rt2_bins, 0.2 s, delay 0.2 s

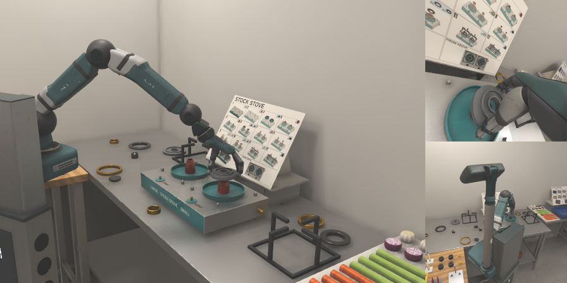R 298 -615 156, 0 -1 -100, 35 -94 1, 88, tips 15 -5 125, 21 97 126, 4 98 125. Base. Camera -994 -1213 695, 86 43 -29, 45 -89 1

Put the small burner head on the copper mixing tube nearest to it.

0 128 127 127 128 128 130 61 128 128 128 128 128 128 128 128 128 128 128 128
